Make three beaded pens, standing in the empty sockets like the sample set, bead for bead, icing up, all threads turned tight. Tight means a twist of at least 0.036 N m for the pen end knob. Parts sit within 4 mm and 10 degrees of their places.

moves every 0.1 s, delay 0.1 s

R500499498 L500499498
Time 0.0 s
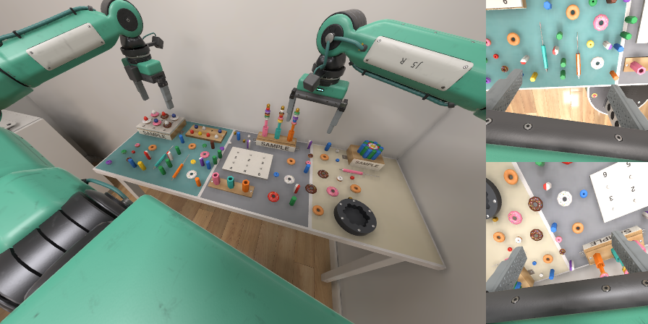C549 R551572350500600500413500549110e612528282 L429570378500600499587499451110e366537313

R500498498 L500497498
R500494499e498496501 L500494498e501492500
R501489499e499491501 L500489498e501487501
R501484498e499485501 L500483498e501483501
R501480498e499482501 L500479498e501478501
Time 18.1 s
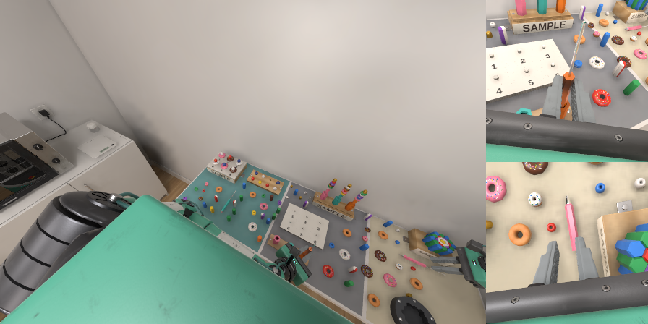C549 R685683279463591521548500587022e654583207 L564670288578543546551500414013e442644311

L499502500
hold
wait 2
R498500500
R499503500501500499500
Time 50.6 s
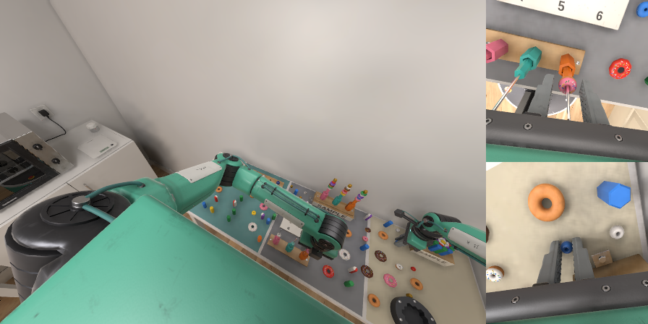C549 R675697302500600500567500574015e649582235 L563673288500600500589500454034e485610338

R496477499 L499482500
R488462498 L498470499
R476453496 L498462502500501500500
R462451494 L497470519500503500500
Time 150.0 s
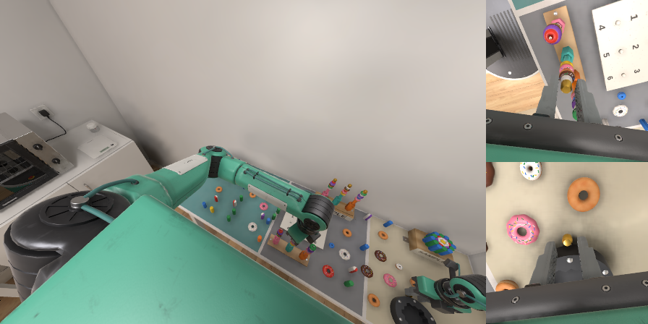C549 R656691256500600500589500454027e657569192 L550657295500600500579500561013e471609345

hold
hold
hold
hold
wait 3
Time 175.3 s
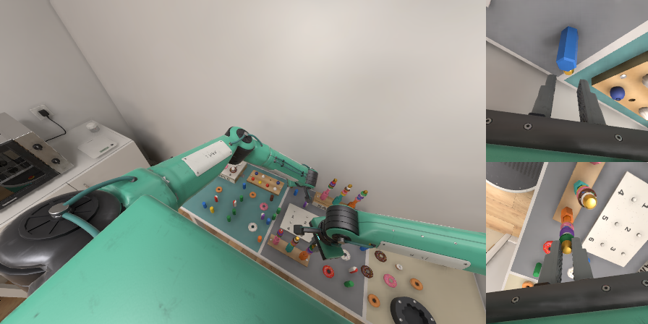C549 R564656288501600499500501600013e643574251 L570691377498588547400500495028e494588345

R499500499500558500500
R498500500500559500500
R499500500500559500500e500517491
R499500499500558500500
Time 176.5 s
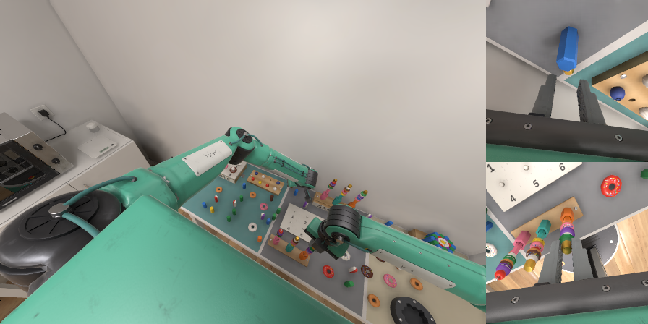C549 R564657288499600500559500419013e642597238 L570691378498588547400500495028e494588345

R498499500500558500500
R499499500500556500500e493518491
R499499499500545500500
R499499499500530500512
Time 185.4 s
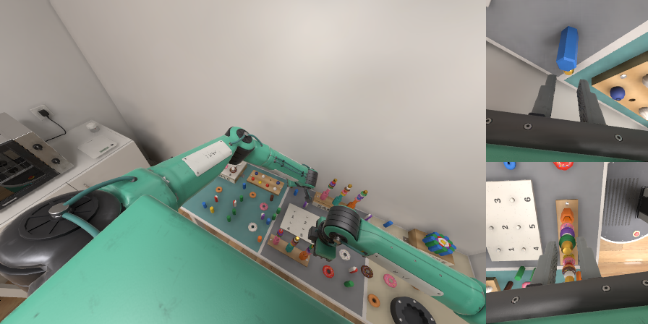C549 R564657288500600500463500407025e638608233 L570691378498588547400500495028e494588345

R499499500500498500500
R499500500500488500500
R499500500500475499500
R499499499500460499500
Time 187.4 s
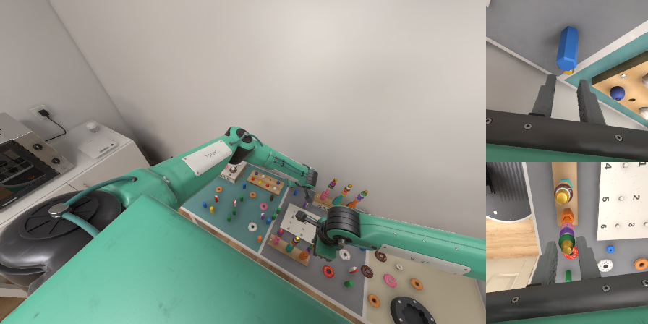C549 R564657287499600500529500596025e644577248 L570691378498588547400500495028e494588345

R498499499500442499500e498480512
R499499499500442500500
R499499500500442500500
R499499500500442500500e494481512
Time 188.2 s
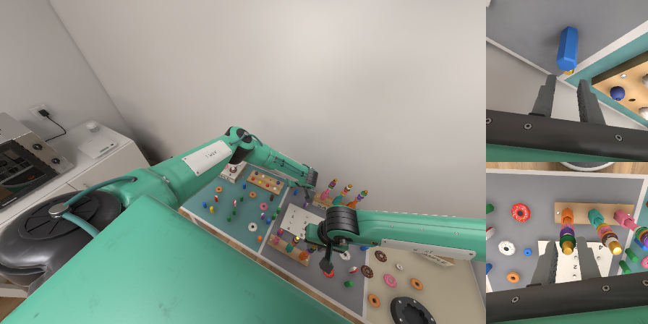C549 R564657287500600500402500520025e641561257 L570691377498588547400500495028e494588345

R499499499500441499500
R499499499500441499500
R499500499500445500500
R499499500500456500500
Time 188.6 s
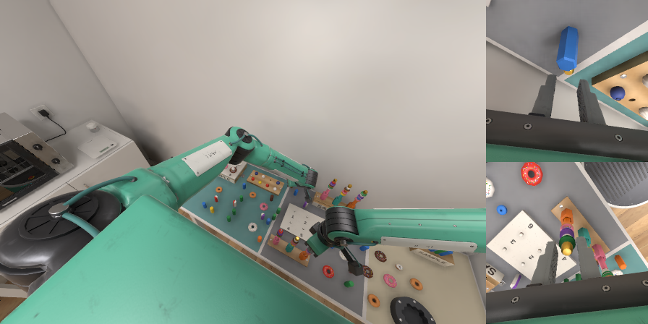C549 R564657287500600500420500440025e638553262 L570691377498588547400500495028e494588345

R500499499500470499483
R499499499500485499500
hold
R499499499500499500500
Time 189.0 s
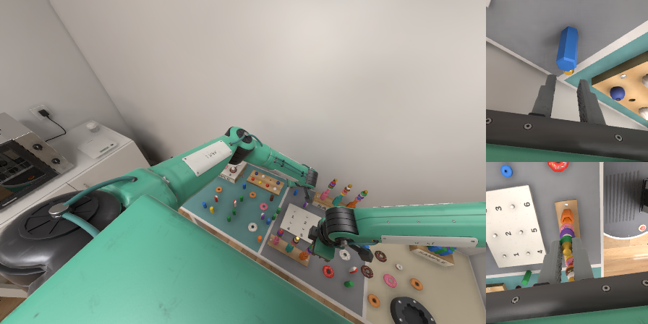C549 R564657287501600500456500410013e636549264 L570691377498588547400500495028e494588345

hold
hold
hold
R499500500500512500500
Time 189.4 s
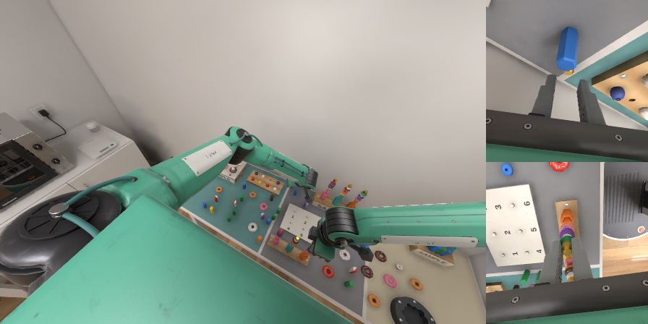C549 R564657287501600500456500410013e636549264 L570691377498588547400500495028e494588345

R499500500499525501500e503508496
R499500499500540501500
R498500499500551500500
R499500499500557500500
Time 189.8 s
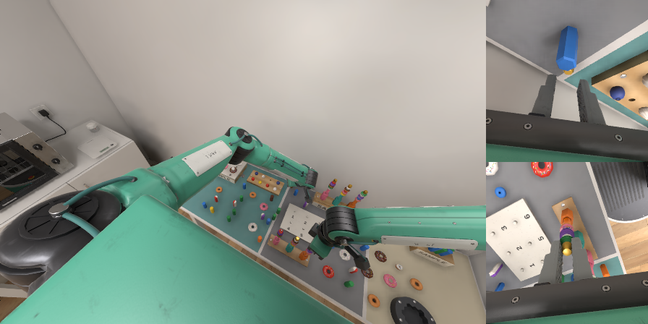C549 R564657287500600500417500444013e638554261 L570691377498588547400500495028e494588345

R499500499500559500500e507518490
R499500499500559500500
R498500500500558500500
R499500500501558500500
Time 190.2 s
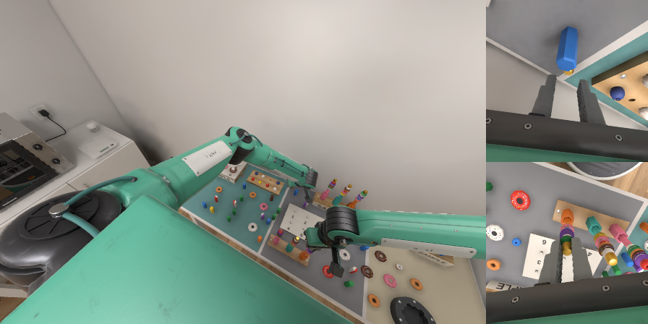C549 R564657287500600499401500514013e641560258 L570691377498588547400500495028e494588345

R499500500501558500500
R499500499500558500500e504519490
R499500499500558500500
R499500500500558500500
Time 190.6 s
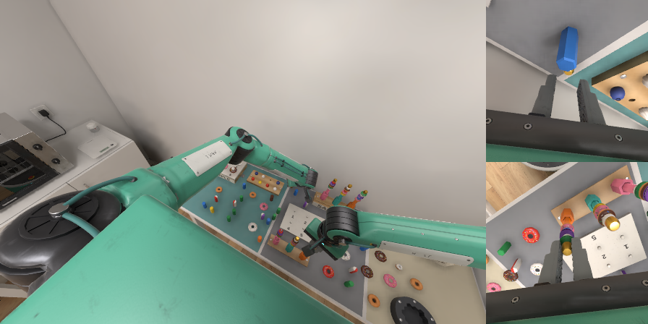C549 R564657288500600500443500582013e643568253 L570691377498588547400500495028e494588345

R499500499500558500500e502517491
R499500499500559500500
R499500499501558500500
R499500500500558500500
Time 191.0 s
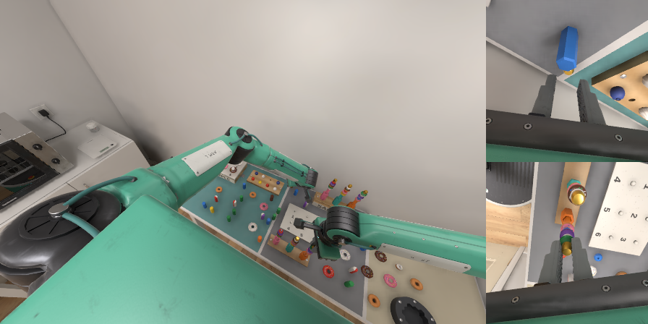C549 R564657287500600500523500597013e644576249 L570691377498588547400500495028e494588345

R499499500500558500500e500516492
R499499500500557500500
R498499499500558500500
R498500499500558500500
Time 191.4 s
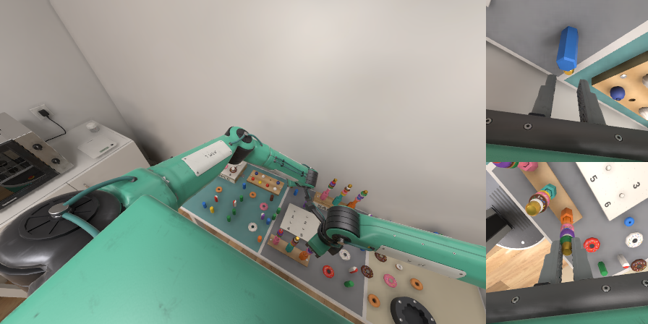C549 R564657288500600500587500549013e644583245 L570691377498588547400500495028e494588345

R499500499500559500500e497518491
R499499499500559500500
R499499500500558500500
R498499500500558500500
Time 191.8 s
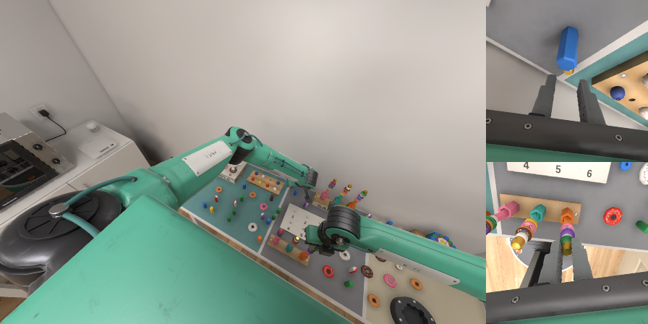C549 R564657287500600500595500468013e643591241 L570691378498588547400500495028e494588345

R499499500500558500500e495517493
R499499499500558500500
R499499499500559500500
R498500499500559500500
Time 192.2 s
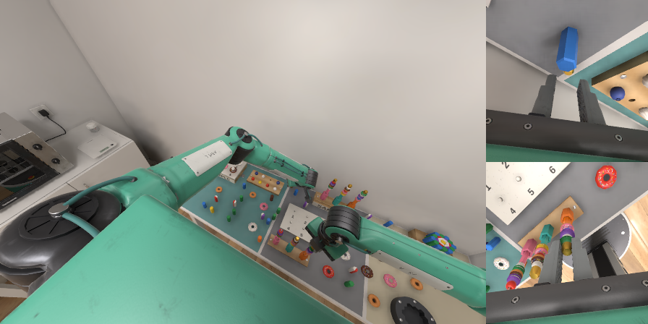C549 R564657287500600500541500409013e641599237 L570691377498588547400500495028e494588345

R498500499500556500500e493518492
R498499499500544500500
R499499500499530500512
R499499500499515500500
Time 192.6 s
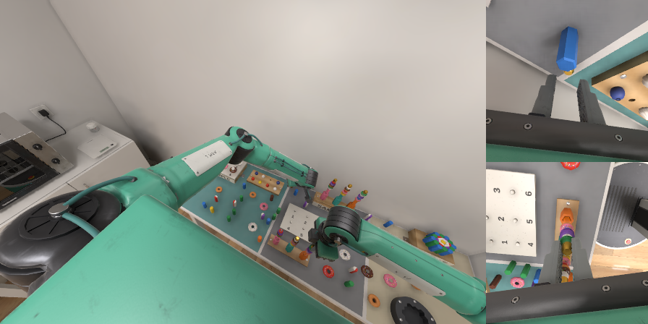C549 R564657287500600500472500404013e639606233 L570691378498588547400500495028e494588345

R499499500500505500500
hold
R499500499500498500500
R499500499500488500500
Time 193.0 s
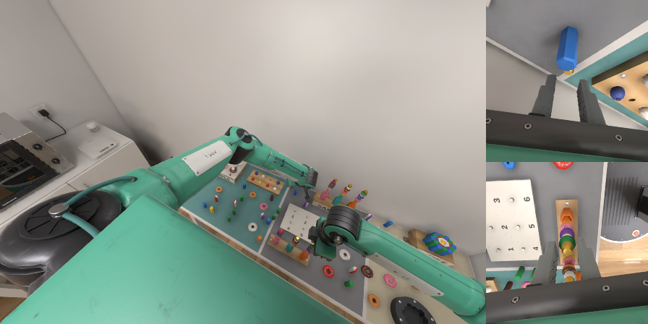C549 R564657288500600500464500407025e638608233 L570691378498588547400500495028e494588345

R499499499500475499500
R499499500500458499500
R498499500500446500500e508479511
R499499500500440500500
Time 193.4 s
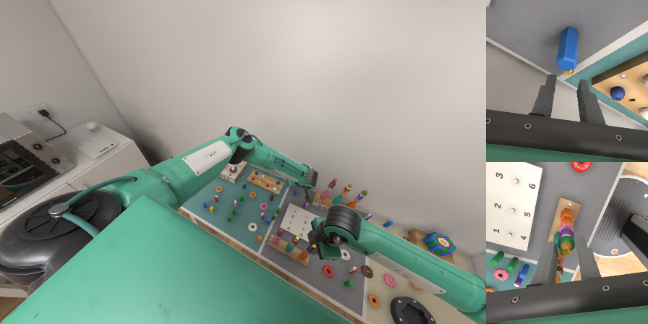C549 R564657288500600500507500400025e639605234 L570691378498588547400500495028e494588345

R499499499500439500500
R499499499500439500500
R499499499500439500500e506478511
R499499499501439500500
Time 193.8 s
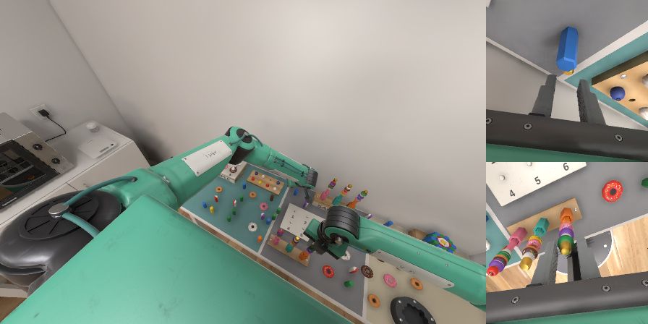C549 R564657288500600500581500441025e642597239 L570691377498588547400500495028e494588345

R499499500501441500500
R499499499500453499500
R499499499500468499483
R498499500500484500500
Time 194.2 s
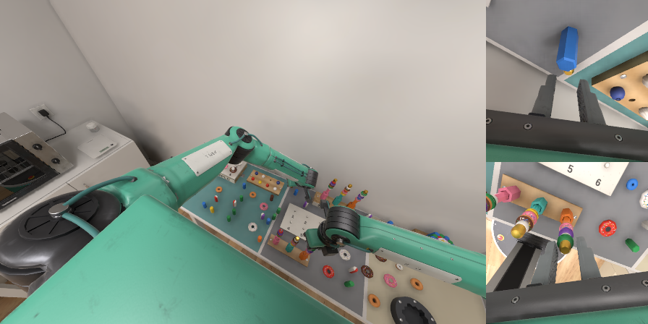C549 R564657287501600500599499511025e643589242 L570691377498588547400500495028e494588345

hold
R499499499
R499499499500500500500
hold
hold
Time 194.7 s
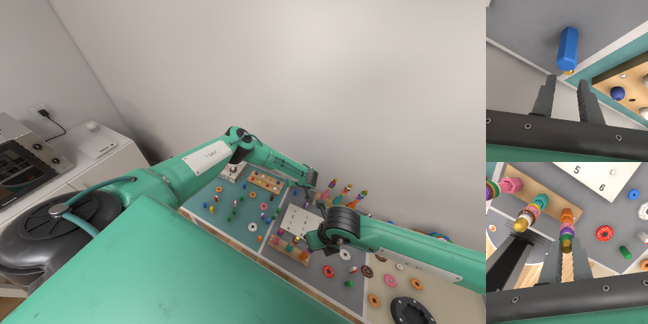C549 R564657288500600500598500520013e644588243 L570691377498588547400500495028e494588345

R499499499500508500500e500499500
R499499499500517500500
R499499500500527500500
R499500500500534500500
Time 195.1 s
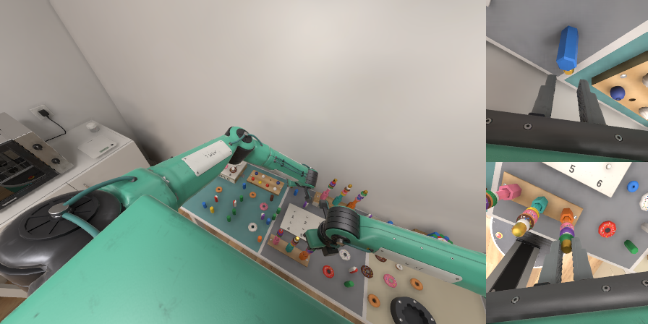C549 R564657287500600500600500499013e643589242 L570691378498588547400500495028e494588345

R499499500500538500500
R499499499500539500500e498511494
R499499499500537500500
R499499500500534500500
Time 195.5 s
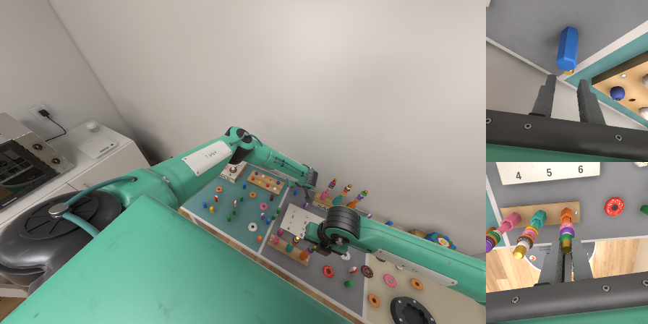C549 R564657288500600500588500452013e643593240 L570691378498588547400500495028e494588345

R499500499500532500500
R499500499500532500500
R499499499500533500500e497509496
R499499500500533500500
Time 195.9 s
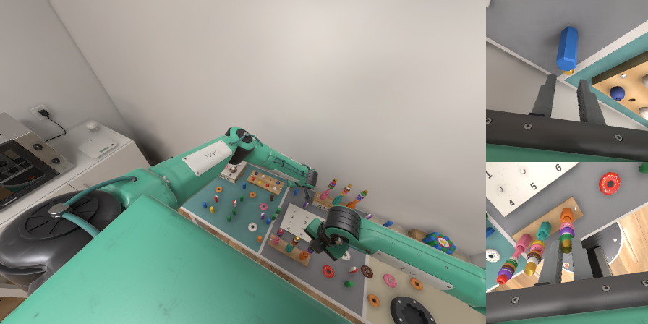C549 R564657287500600500557500418013e642598237 L570691378498588547400500495028e494588345

R499499500500532500500
R499499499500530500500
R499499499500524500500
R499499499500516500500
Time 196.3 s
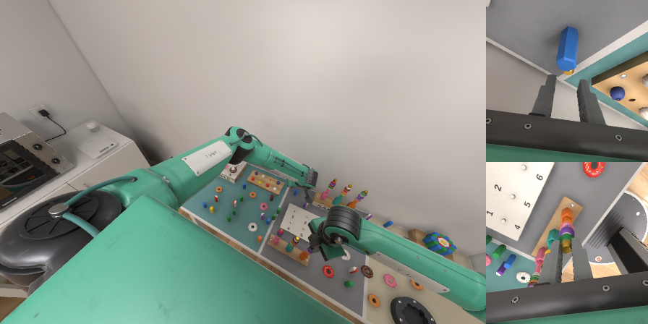C549 R564657287500600500516500401013e640602235 L570691377498588547400500495028e494588345

R499499500500511500500
R499499499500496500500
hold
hold
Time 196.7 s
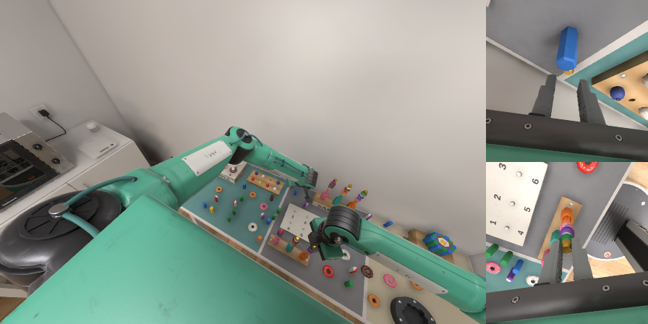C549 R564657287500600500511500401013e640604234 L570691378498588547400500495028e494588345

hold
hold
L498504499
L498509500
L498510500
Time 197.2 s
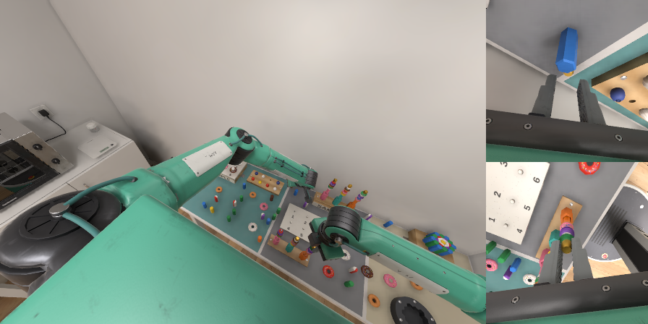C549 R564657287500600500512500401013e640604234 L569693378498588547400500495028e495590345

L499508500
R498499499 L499505499
R498499499500500500512 L499504499500500500480
L499501499
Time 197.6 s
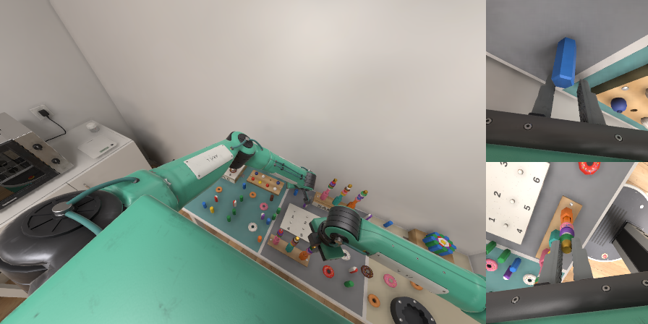C549 R564657287500600500512500401014e640604234 L569696378498588547400500495028e495592344

hold
hold
R499499500 L499497500
R501493500 L499489499500500499494
R506488500 L498479498500497499500
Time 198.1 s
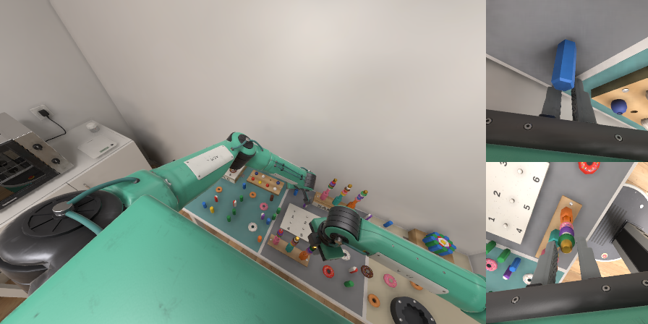C549 R564657287499600500512500401025e640604234 L569696378497588547400500495013e495592343

R522489502 L495470495500487500500
R538494503 L491465491500475500500e506484503
R549499504500501499500 L489464486499467500500e507486501
R554502504 L487466482499463500500e509490499
